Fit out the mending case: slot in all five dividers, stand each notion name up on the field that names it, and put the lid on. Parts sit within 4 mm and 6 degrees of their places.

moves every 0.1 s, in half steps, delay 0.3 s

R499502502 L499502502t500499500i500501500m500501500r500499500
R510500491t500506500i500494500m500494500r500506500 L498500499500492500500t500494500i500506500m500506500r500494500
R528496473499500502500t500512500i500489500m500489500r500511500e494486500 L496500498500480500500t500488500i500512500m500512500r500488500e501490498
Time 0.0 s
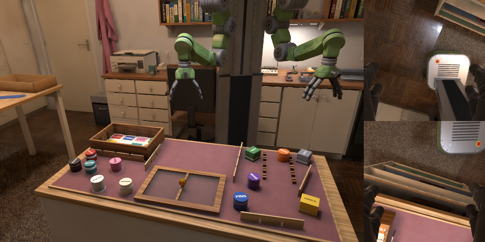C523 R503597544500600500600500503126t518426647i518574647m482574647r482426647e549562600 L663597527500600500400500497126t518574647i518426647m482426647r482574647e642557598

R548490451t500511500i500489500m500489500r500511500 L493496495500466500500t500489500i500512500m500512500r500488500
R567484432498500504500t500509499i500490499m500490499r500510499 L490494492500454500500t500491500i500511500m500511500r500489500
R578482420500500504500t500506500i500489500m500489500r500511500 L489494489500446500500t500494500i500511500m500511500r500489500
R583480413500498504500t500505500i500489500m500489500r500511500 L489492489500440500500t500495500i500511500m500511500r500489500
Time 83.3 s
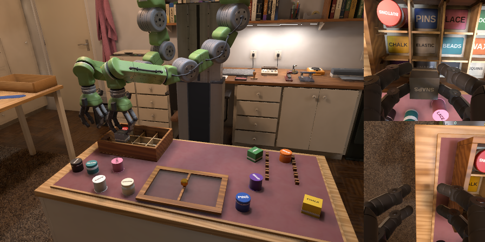C523 R399614510500600500596500474037t519474646i518526647m482526647r482474646e450568566 L436612487500600502595500467036t518526646i518475646m482472647r482528647e504560522

L502506501r500474491
L503522499503498499500r500473491
L503538499m500527491
L504548502503498499500
L504546502m500528491r500472491
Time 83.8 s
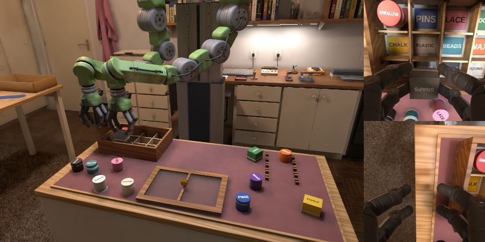C523 R399614510500600500596500474037t519474646i518526647m482526647r482474646e450568566 L436612487500600502595500467036t518526646i518475646m482472647r482528647e504560522

L502538501
L502524501t500505500i500495500m500524492r500476492
L501512503t500509500i500490500m500518493r500481493
Lm500517494r500483493
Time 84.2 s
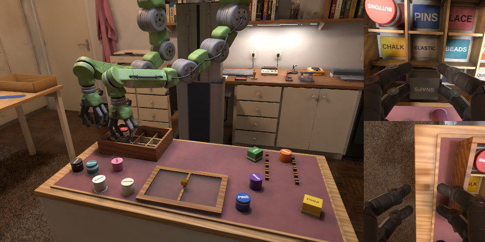C523 R399614510500600500596500474037t519474646i518526647m482526647r482474646e450568566 L436621487502600504595500469036t518526646i518475646m482472647r482528647e504561522

L502500501m500516494r500484494
Lm500515495r500485495
Lm500514495r500487495
Lm500512496r500488496
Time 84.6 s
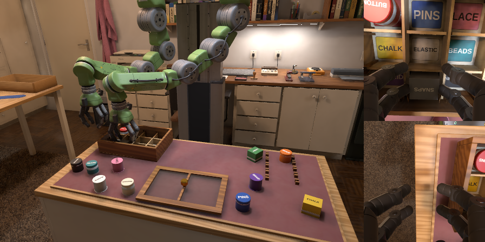C523 R399614510500600500596500474037t519474646i518526647m482526647r482474646e450568566 L436624487501600504595500469051t518534646i518467647m482471646r482528646e504562522

Lm500511497r500489497
Lm500510498r500490498
Lm500509498r500491498
Lm500508498r500492498
Lm500507499r500493499
Lm500505499r500494499
Lm500504499r500495500
L502498501m500503499r500496500
L502492501m500502500r500497500
R506502496500496500500 L504482500t500497500i500504500r500498500
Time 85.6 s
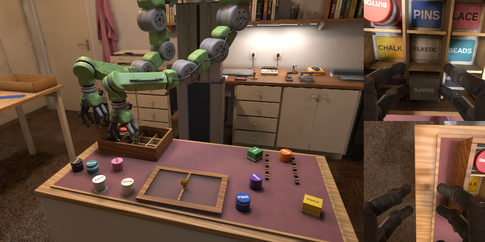C523 R399614510500600500596500474037t519474646i518526647m482526647r482474646e450568566 L436624487501600503595500469054t518535646i518465646m482471646r482529645e504562522

R514502482500484500500 L512462498500502500500i500505500m500504500r500496500
R526500463500470500500 L530452491500504500500t500494499i500510499m500509499r500491499
R538500444500456500500 L565462479500510500500t500499500i500501500m500498500r500502500
R548500431500446500500e498494480 L596480466500514500500m500498500e561518499
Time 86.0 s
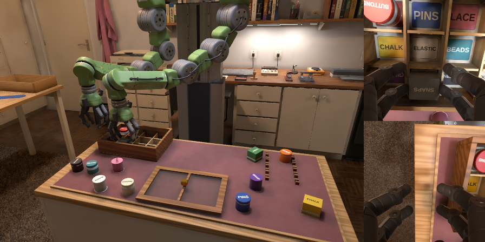C523 R399614509500600500597500475037t519474646i518526647m482526647r482474646e450568566 L436622487501600503595500469053t518534646i518465646m482470646r482530646e504562522

R552500422498440499500 L614494458500516500500m500496501r500505501
R553500418498438499500 L619500458500518500500
R552504420500436500500 L620506465498518499500
R552500420497436501500 L621502469498518499500
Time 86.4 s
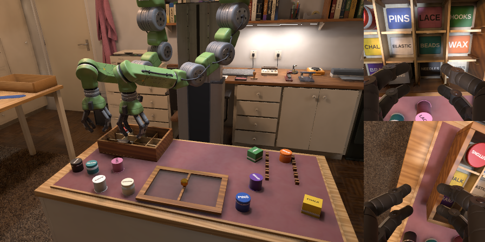C523 R408614496500600500599500510037t519474646i518526647m482526647r482474646e450567560 L451613481500600503592501461046t518531646i518470646m482469646r482530646e512565522

R550500419497436501500 L623504475499518497500
R552500420498436499500 L626504478501516498500
R552500420498436499500 L626504482501516498500
R552500420498438499500 L626504482499516497500
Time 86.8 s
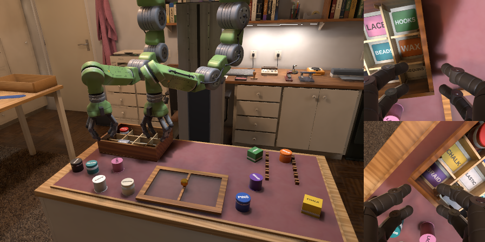C523 R418614479500600501584500554037t519474646i518526647m482526647r482474646e450564549 L476613474499600502586501450047t518532646i518469646m482468647r482532647e529571524

R550502421498442499500e509460437 L626504482499516497500e531500513
R544506429497450501500 L627504485501516498500
R536514443497468501500 L627504485498516499500
R524516462498486499500 L625504486498516499500
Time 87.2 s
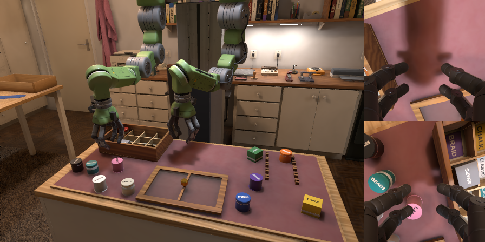C523 R429614461500600501551499586037t519474646i518526647m482526647r482474646e451559536 L502613469500600501580501440047t518532646i518469646m482469647r482532647e543573529

R511510483 L625504486499516497500
L625504486499516497500
L625504484499518497500
L623504485499516497500
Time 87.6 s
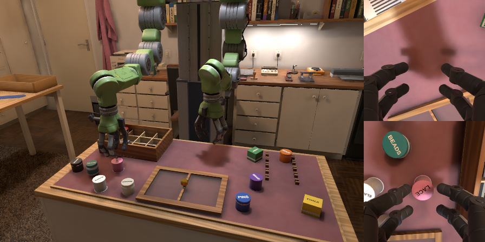C523 R436616450500600501532499595037t519474646i518526647m482526647r482474646e453553526 L528613466499600501573501431047t518532646i518469646m482469647r482532647e553574535

L616508487499514497500
L600512489501512498500
L575516490
L548518494
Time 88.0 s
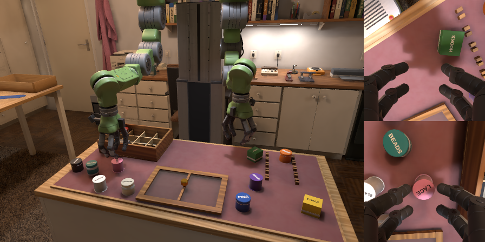C523 R436617450500600501533499594037t519474646i518526647m482526647r482474646e453553525 L554613463499600500564500423047t518532646i518469646m482469647r482532647e558573537

L522512498499502497500
hold
hold
hold
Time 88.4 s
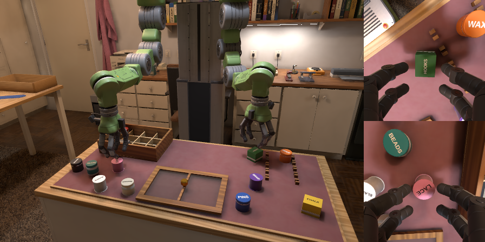C523 R436617450500600501533499594037t519474646i518526647m482526647r482474646e453553525 L568616461499600501561501421047t518532646i518469646m482469647r482532647e561572535

hold
hold
R499502502
L499502502
hold
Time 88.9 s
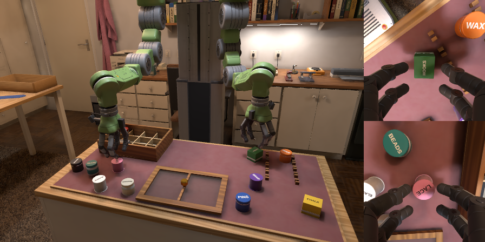C523 R436617450500600501533499594037t519474646i518526647m482526647r482474646e453553525 L568616461500600500560500420047t518532646i518469646m482469647r482532647e561573536

R499500502
hold
R499508502
R499526502
R499542502497500501500
R499546502
R500538500t500503500i500496500m500496500r500503500
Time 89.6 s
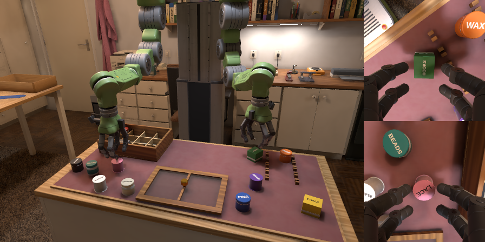C523 R436618450500600501533499594037t519474646i518526647m482526647r482474646e453553525 L568617461500600500560500420047t518532646i518469646m482469647r482532647e561573536

R500522500t500504500i500495500m500495500r500505500
R501512503t500504500i500495500m500495500
Rt500504500i500495500m500495500r500504500
Rt500504500i500495500m500495500r500504500
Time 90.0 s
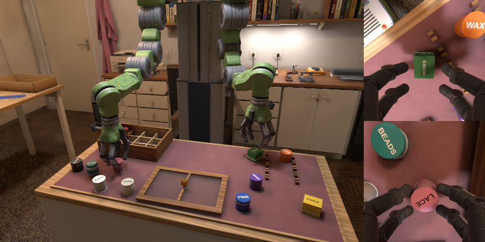C523 R436626450500600500533500594034t519475646i518525647m482525647r482475646e453557525 L568617461500600500560500420047t518532646i518469646m482469647r482532647e561573536

Rt500504500i500495500m500495500r500504500
Rt500499500i500498500m500499500r500505500
Rt500502499i500495498m500495498r500504499
R499498502t500506498i500491496m500490496r500508497
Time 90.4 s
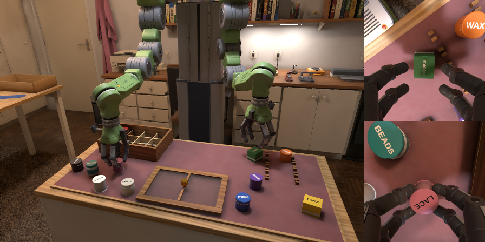C523 R436627450500600500533501594024t519480646i518519647m482519647r482480647e453557525 L568617461500600500560500420047t518532646i518469646m482469647r482532647e561573536

R499492502t500510497i500486495m500486495r500513495
R499480502
R499460502i500488496
R502438505
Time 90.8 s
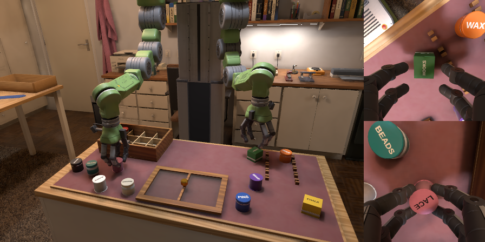C523 R436627450500600500533501594021t519481646i518517646m482517646r482481646e453557525 L568617460500600500560500420047t518532646i518469646m482469647r482532647e561573536

R508416518503500499500
R516416539508498497500
R531446571513500495500
R543482600518500494500
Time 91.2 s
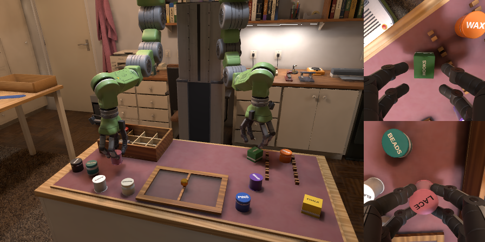C523 R436616451500600499533501594019t519482646i518517646m482516646r482482646e453555526 L568617460500600500560500420047t518532646i518469646m482469647r482532647e561573536

R550500616519500495500
R550502616520500493500
R550504616520500493500
R549504613520500493500
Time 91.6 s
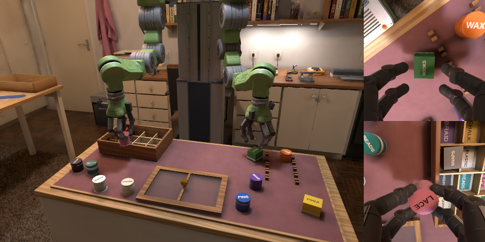C523 R443606467503600508533492594019t519482646i518517646m482516646r482482646e456553535 L568617461500600500560500420047t518532646i518469646m482469647r482532647e561573536

R547504608520500493500e518492566
R541508590518500494500e514500555
R527522561512500496500e509504536
R514530534508500497500
